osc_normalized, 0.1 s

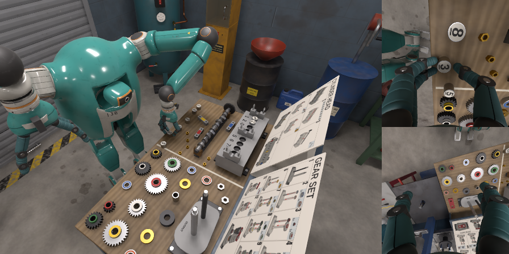R 418 -319 1205, 0 0 -100, 0 100 0, 126, tips 0 -75 146, 12 74 147, -12 74 147. L 304 150 849, 0 0 -100, 98 20 0, 30, tips 0 24 145, 12 -23 146, -12 -24 147. Base. Camera 901 -342 1629, -49 53 -70, 73 69 1

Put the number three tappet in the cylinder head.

[0.000, 0.000, 0.000, 0.000, 0.000, 0.000, -1.00, 0.000, 0.000, 0.000, 0.000, 0.000, 0.000, 0.000, 0.000, 0.000, 0.000, 0.000, 0.000, 0.000, 0.000, 0.000, 0.66, 0.000, -0.009, 0.000, 0.000, 0.009, 0.000, 0.000, 0.009, 0.000, 0.000, 0.000, 0.000]
